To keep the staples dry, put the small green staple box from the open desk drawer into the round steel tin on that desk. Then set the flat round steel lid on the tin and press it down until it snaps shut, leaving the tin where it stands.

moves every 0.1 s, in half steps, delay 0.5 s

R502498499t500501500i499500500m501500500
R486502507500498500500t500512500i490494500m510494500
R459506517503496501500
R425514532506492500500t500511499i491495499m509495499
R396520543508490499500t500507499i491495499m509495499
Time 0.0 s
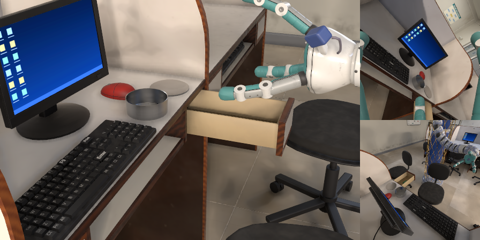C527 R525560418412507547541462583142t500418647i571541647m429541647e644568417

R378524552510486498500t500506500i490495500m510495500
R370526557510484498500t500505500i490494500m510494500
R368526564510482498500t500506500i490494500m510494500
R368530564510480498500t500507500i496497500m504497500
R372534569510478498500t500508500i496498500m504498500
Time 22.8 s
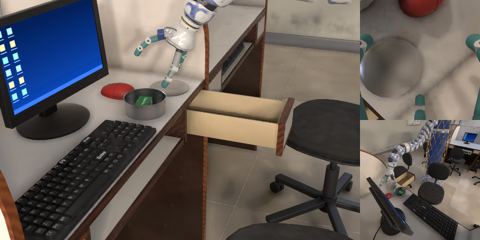C527 R486628579447584511480475595135t500424646i565538647m435538647e586562548

R504514499
R503522497
R503524497
R503518497
R502508499
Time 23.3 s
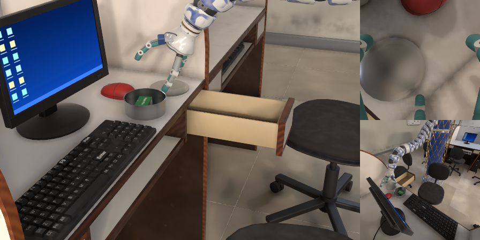C527 R486631580446584511480474595135t500424646i565538647m435538647e587563548

R502504499501500502500
hold
hold
Rm497499499
R499504498t500514500i489494500m509493500
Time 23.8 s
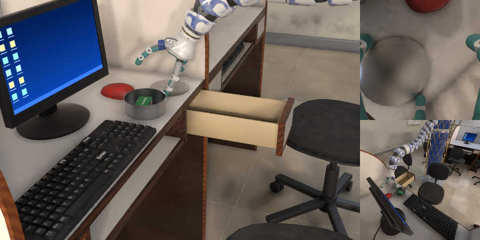C527 R487634580447584512480474594135t500424646i565538647m436539647e586563548

R499508498
R499510498i490494500m510493500
R500512496t500506500i490494500m510492500
R501512497t500506501i490494500m511490501
Rt500506501i490494500m511490501
Rt500508501i490494500m511489502
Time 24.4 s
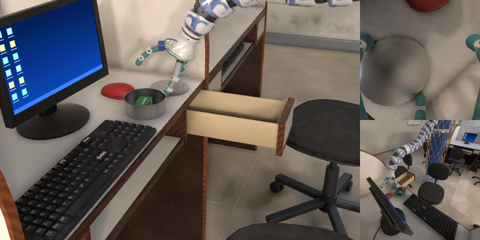C527 R487635580447584513480473594131t500426646i564537647m437538646e586564548

Rt500510500i496497500m511489501
R499510498t500512500i496498500
Rt500513500i498499500m501494501
R499506498t500513501
R500500500t500514501m501493502
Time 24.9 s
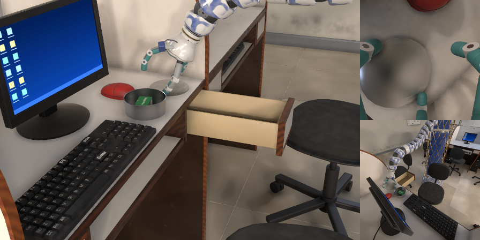C527 R487635580447584512480474595106t500436646i545526647m445537645e586563549

R500492500t500514501
R499486503m501492502
R500478500t500503500i496498499m505490502
R502470499t500510499i486492497m517484502
R503460497t500518498i477487494m529478500
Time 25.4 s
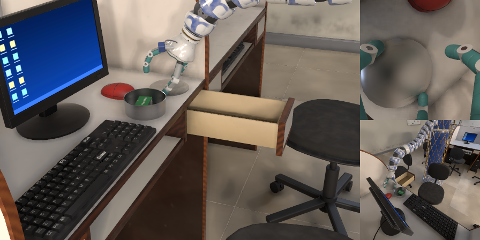C527 R487636579447584512480474595101t500439646i541523647m445539645e586564549

R503456497t500523498i477487493m533477499e500482500
R501458497i485491495e498480501
R501468502i494496498e496484506
Ri499500501
hold
